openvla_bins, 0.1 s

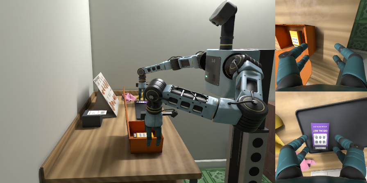R 40 50 1767, 1 98 22, -9 22 -97, 66, tips 19 -41 131, 19 42 131, -19 41 131, -19 -41 131. L 58 178 848, -2 82 57, 6 57 -82, 67, tips 19 41 131, 19 -42 131, -19 -42 131, -19 42 131. Base. Camera 490, -1 -98 -22

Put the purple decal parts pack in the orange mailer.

128 134 130 128 128 128 152 128 128 128 128 128 128 128 128 128 128 128 128 128 128 128 128 128 128 154 128 128 128 128 128 128 128 128 128 128 128 128 128 128 128
